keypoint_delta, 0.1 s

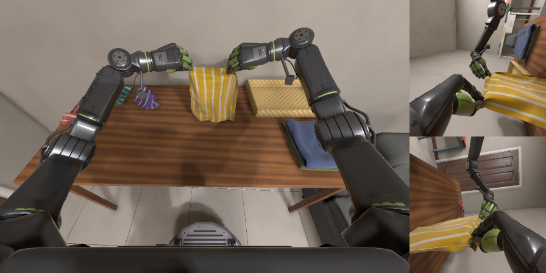R 104 292 552, -52 66 55, -84 -29 -45, 0, tips 14 42 124, 22 51 126, 4 49 126, -13 47 122, -28 49 109. L -64 281 552, 52 52 67, -83 50 25, 0, tips 16 -40 125, 21 -53 127, 9 -52 126, -13 -47 122, -28 -49 110. Base. Head 0 52. Camera 1351, 0 79 61, 100 0 0

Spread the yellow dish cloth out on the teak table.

R500505473504501501497498497t508542472i495472485m500486492r500500500l500500500 L499505473501501501501501501t506454471i497529485m496513492r500499500l500500500 B500500500 E501500
